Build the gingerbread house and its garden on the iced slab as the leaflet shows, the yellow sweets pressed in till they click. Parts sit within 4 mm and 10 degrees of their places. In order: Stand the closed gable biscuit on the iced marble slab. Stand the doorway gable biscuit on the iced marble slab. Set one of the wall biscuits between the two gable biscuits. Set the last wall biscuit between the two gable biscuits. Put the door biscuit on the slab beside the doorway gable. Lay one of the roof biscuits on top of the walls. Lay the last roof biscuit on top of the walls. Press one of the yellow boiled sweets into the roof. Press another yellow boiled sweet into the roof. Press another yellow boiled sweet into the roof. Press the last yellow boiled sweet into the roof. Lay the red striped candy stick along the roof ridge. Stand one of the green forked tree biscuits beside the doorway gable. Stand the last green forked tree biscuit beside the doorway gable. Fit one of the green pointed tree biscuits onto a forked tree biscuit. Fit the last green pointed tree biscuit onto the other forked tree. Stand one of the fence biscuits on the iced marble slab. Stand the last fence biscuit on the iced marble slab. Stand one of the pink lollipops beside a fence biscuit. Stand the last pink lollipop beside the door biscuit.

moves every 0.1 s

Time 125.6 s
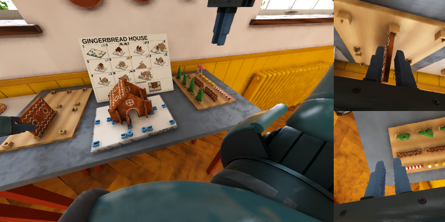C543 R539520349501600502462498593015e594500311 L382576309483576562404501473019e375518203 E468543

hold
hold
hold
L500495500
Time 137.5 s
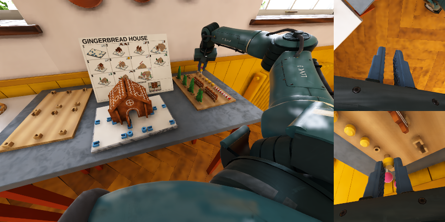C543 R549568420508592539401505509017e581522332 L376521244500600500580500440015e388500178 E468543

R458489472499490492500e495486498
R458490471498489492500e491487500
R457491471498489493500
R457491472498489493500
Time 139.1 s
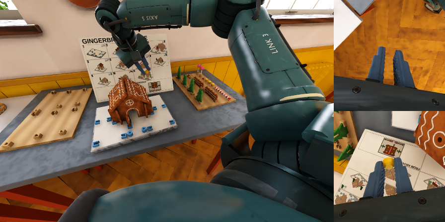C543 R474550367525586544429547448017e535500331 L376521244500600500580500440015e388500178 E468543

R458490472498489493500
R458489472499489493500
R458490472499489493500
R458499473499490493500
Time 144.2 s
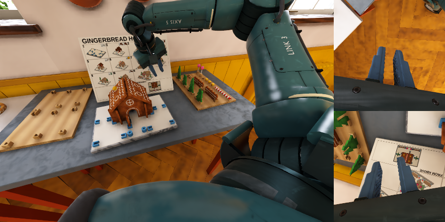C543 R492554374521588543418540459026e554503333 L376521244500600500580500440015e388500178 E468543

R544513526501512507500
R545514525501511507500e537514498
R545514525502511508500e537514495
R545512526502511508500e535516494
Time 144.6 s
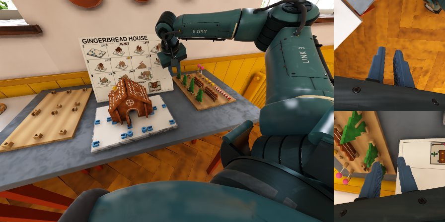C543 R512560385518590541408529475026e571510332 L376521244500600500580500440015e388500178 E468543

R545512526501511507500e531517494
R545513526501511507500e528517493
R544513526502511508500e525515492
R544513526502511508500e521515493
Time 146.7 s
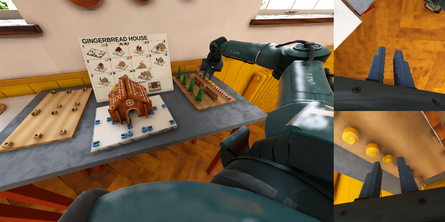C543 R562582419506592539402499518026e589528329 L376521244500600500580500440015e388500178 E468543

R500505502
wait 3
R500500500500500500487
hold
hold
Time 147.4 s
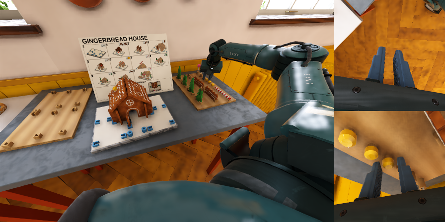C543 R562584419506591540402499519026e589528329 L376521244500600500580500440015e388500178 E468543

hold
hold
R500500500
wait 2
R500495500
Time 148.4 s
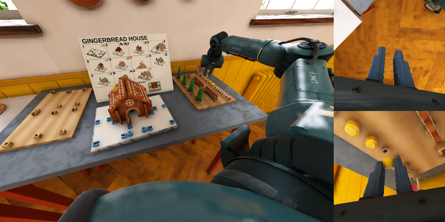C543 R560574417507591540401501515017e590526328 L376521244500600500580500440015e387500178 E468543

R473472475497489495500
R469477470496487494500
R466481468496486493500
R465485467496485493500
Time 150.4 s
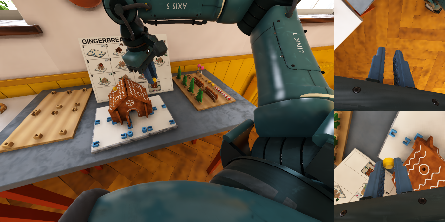C543 R485548343518593531458536417017e550499331 L376521244500600500580500440015e387500178 E468543

R464493466497485493500e459488491
R465493466497485493500e459489488
R465494466496485494500e459492488
R468497470496486494500
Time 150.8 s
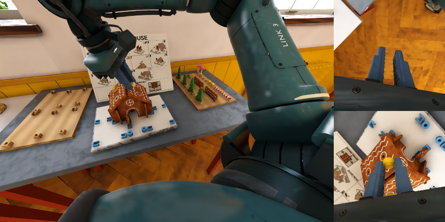C543 R470545327522593531482535408017e531494326 L376521244500600500580500440015e388500178 E468543

R474499476497488495500
R483501484499492497500
R493501493
hold
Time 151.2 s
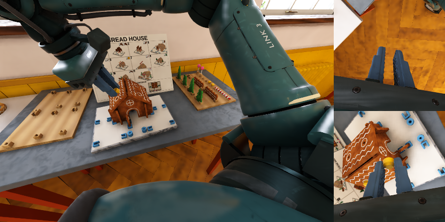C543 R462545320523592532496534406017e522494323 L376521244500600500580500440015e388500178 E468543

hold
hold
hold
B501500500
B504496500
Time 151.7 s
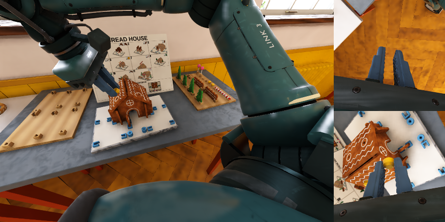C543 R462545320523592532495534406017e522494323 L376521244500600500580500440015e388500178 E468543

B509488500
B514479500
R501500502499500500500 B518473500
B520471500
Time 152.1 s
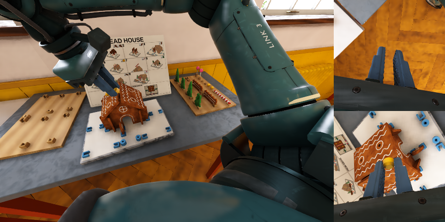C543 R462545320523592531495533406017e521494321 L376521244500600500580500440015e387500176 E468543

B519473501
B517477501
B512483500
B506491500
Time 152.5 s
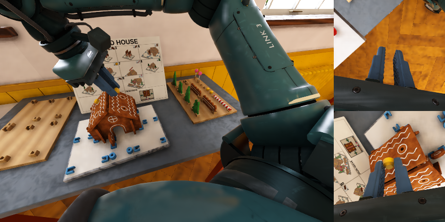C543 R462545320523592531495533406017e522494322 L376521244500600500580500440015e387500177 E468543

hold
hold
hold
hold
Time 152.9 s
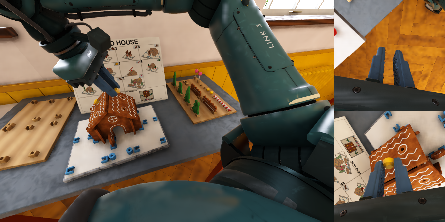C543 R462545320523592531495533406017e522494323 L376521244500600500580500440015e388500178 E468543

R498501499
R486506493
R473512487
R464517482
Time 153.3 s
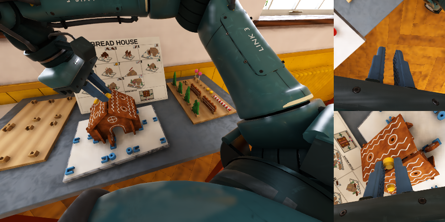C543 R454549316523592531495533406017e515496321 L376521244500600500580500440015e388500178 E468543

R462519481
R468519484
R476517488
R487510494
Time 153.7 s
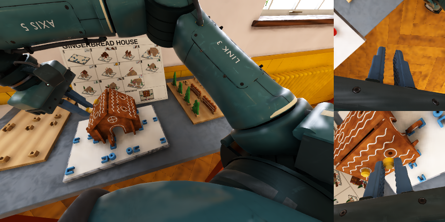C543 R441556309523592531496533406017e501501315 L376521244500600500580500440015e388500178 E468543

hold
R500500500500500501500
hold
R501500500
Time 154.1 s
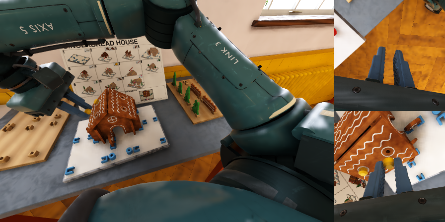C543 R441557309522592531495533406017e500502315 L376521244500600500580500440015e388500178 E468543

R503502500e503496499
R505504500e504496501
R505504501501500500500e504500503
R504505502e503502504
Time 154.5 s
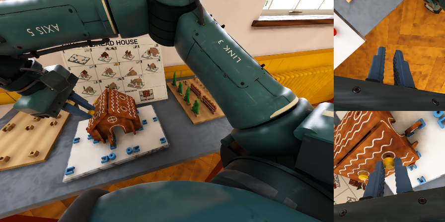C543 R443558310522592532495534406017e502501316 L375521244500600500580500440015e387500178 E468543

R503505501e502501503
R503504501
R502503501
R501502502
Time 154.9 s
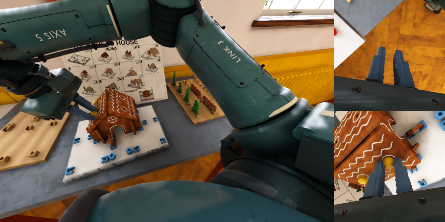C543 R444560310522592532495534406017e503502317 L375522244500600500580500440015e387500178 E468543

R501502502
R502502501
R503503501
R503504501
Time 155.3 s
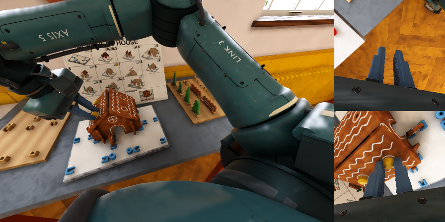C543 R444560310522592532495534406017e503502317 L376522244500600500580500440015e388501178 E468543

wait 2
R504505502
R505507502
R506507502
hold
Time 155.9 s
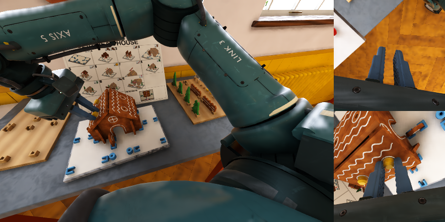C543 R444560310521592532495534406017e504502318 L376522244500600500580500440015e388501178 E468543

hold
R502503501500500499500
R500500500500500500510
R500499499500500500509
hold
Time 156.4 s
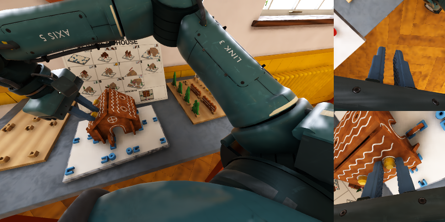C543 R444560310521592532495534406026e503501317 L376521244500600500580500440015e387500178 E468543

hold
hold
hold
R498490498
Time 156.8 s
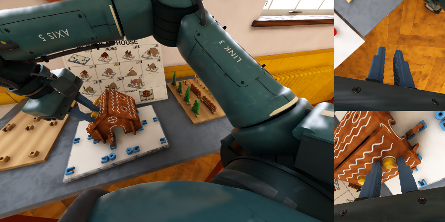C543 R444560310521592532495534406026e503501317 L376521244500600500580500440015e387500178 E468543

R498480497500501501500
R508473503500505502500
R521472513500509502500
R532479521500513503500
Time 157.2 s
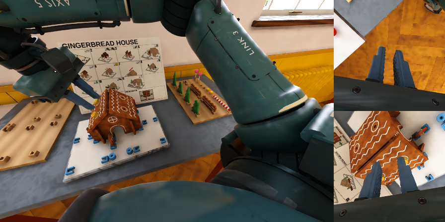C543 R450548313521593530485534407026e508497318 L376522244500600500580500440015e387500178 E468543

R539489526499515504500e542491517
R541496527499516504500
R541500527500517504500
R541503527500517504500
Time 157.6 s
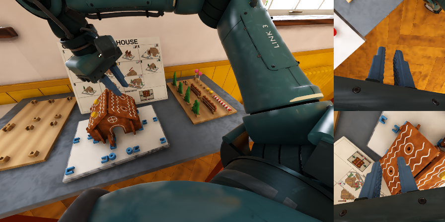C543 R468547325521595524460531414026e528495326 L376521244500600500580500440015e388500178 E468543

R542505528499517504500
R541507528499517504500e545507510
R541508528499517504500e544508507
R541508527500517504500e544511505
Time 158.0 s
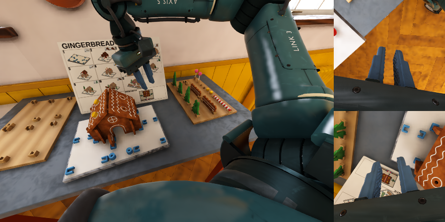C543 R486550338520597517437526427026e548499331 L376521244500600500580500440015e388500178 E468543

R541508527500517504500e543513503
R541508527499516504500e541514501
R541508527499516504500e540516499
R541509528500517504500e537517497
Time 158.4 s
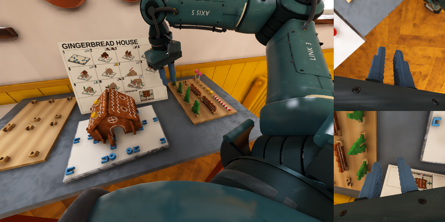C543 R504553350516598511419520445026e567505332 L375522244500600500580500440015e387500178 E468543

R540508528500517504500e535518495
R540508528500517504500e532517493
R541508528500517504500e530517492
R541509528499516504500e527517492
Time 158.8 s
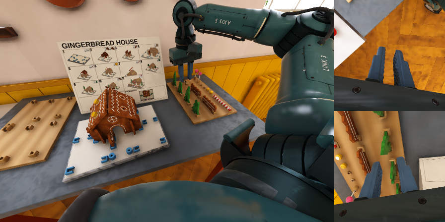C543 R522557363512599507406513468026e582513329 L376521244500600500580500440015e388500178 E468543

R540510528499516504500e523516492
R539511527500517504500e520517493
R540512527500517504500e518516493
R540515527500516504500e515513493
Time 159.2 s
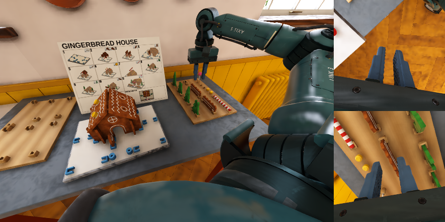C543 R537561374507600503401507490026e591520326 L376521244500600500580500440015e387500178 E468543

R538517527500515504500
R536520526500515503500
R534525524500514503500
R525528517500510503500
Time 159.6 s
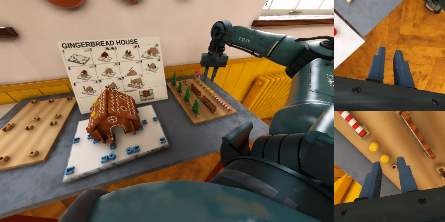C543 R554572387500600501401500515026e595526324 L376521244500600500580500440015e388500178 E468543

R515527510500506501500
R506517505501503500500
hold
R500500500
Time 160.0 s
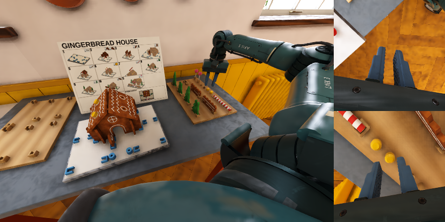C543 R557578389500600502402499519026e596528324 L376521244500600500580500440015e388500178 E468543

hold
R500501500
R499507500
R498513500
R499515500499500500500
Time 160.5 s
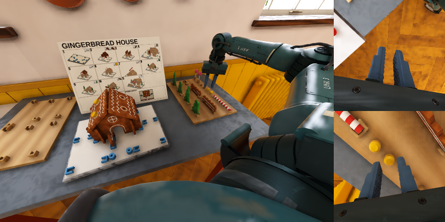C543 R557581389500600502402499519026e596529324 L376521244500600500580500440015e388500178 E468543

R500514500
R500508500
hold
hold
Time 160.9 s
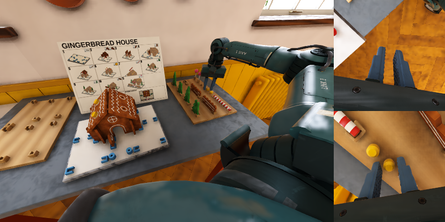C543 R557584389500600501402499519026e596530324 L376521244500600500580500440015e388500178 E468543

R500500500500500500487
hold
hold
hold
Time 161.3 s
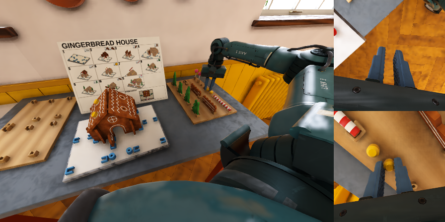C543 R557584389500600501402499519017e596530324 L376521244500600500580500440015e388500178 E468543

R500498500
R500491500
R498481499
R489472494498503502500e497488500
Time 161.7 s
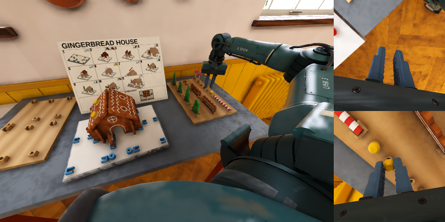C543 R556579388499600501402499519017e596529324 L376521244500600500580500440015e387500178 E468543

R478467488496507503500e494486502
R467470481495510504500
R459477477493511506500
R455481475492512507500
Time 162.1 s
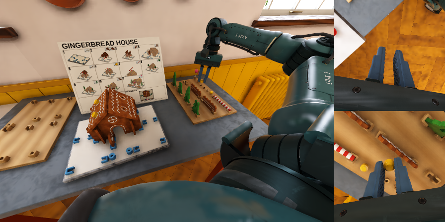C543 R541567379491599493406494534017e593524325 L375521244500600500580500440015e387500178 E468543

R454485474492514507500
R453488474492514507500e490491505
R452490474491514507500e489491505
R452492474491514507500e489492505
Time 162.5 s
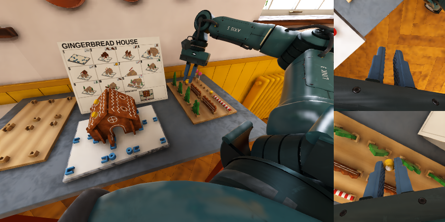C543 R520561367479596483417492555017e588520327 L376521244500600500580500440015e388500178 E468543

R452493474492514507500
R452493475492514508500
R451494475492514508500
R451494475492514508500
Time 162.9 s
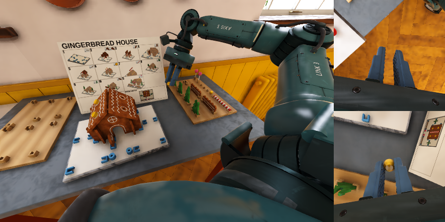C543 R499559355465591477431491572017e583518330 L376521244500600500580500440015e387500178 E468543

R452494475492514508500e488492504
R452494475492514507500
R451493475492514507500
R451495475492514508500
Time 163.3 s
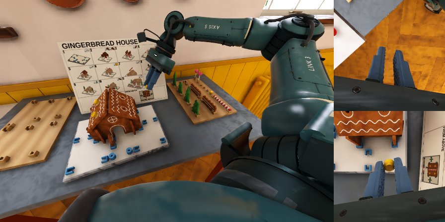C543 R478556343451584475449495586017e577515332 L376521244500600500580500440015e388500178 E468543

R453496477492514508500
R460498480493512507500
R469501485495509505500e486492502
R483501492498505503500e491495501
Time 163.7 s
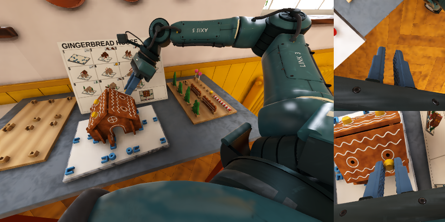C543 R462556335441577476463500593017e569513334 L376521244500600500580500440015e388500178 E468543

R494500498e498499500
hold
hold
R499503499500501500500
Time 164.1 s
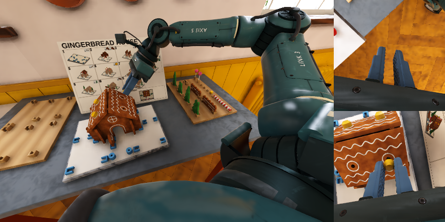C543 R461555335440576477464500593017e569512334 L376521244500600500580500440015e388500178 E468543

R497505498
R496506498
R496506498
R496505498
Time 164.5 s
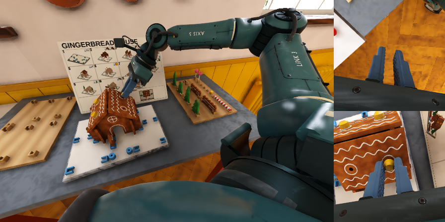C543 R460558334440576477464500593017e567512335 L376521244500600500580500440015e388500178 E468543

R497503499
R498502500
R498502500
R498502500
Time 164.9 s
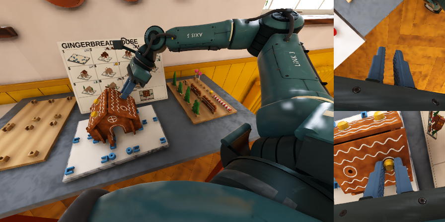C543 R459559334440576477464500593017e566513335 L376521244500600500580500440015e388500178 E468543

R498502500
R498503499
R498504499
hold
hold
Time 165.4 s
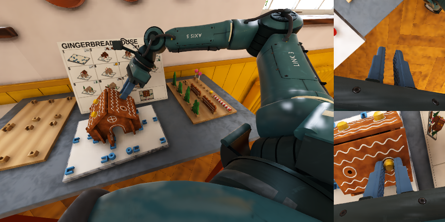C543 R458559334439576477464500593017e566513335 L375521244500600500580500440015e387500178 E468543

R498505499
R497506499
R496507498
R495508498
